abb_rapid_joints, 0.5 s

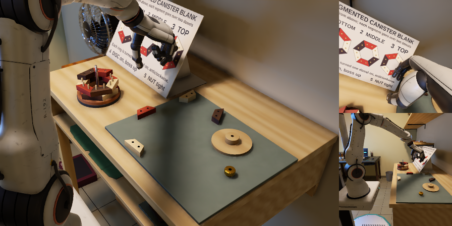R joints -41 9 102 -46 48 60, 574 372 136, 3 17 -98, 99 -14 0, 57, tips 21 27 177, 34 105 178, 9 106 178, -14 57 94, -30 56 84. Torso joints 428. Base. Camera -11 -499 661, 50 65 -57, 80 -60 2
MoveAbsJ [-41.0,9.4,101.8,-46.1,48.0,60.1], vmax, fine, tool0;
g_MoveTo 57.3;
Set_thumb [21.3,27.2,176.9];
Set_index [33.6,105.5,178.0];
Set_middle [8.8,106.1,178.2];
Set_ring [-14.2,56.7,93.9];
Set_little [-30.2,55.6,84.5];
Set_torso [428.1];
Set_base [0.0,0.0,0.0];

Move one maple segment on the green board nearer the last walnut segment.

MoveAbsJ [-38.8,15.6,97.7,-57.1,60.0,77.7], vmax, fine, tool0;
g_MoveTo 57.2;
Set_thumb [21.4,27.2,176.9];
Set_index [33.6,105.9,178.6];
Set_middle [8.8,106.0,178.3];
Set_ring [-14.3,57.3,93.7];
Set_little [-29.7,55.7,84.6];
Set_base [0.0,0.1,0.0];
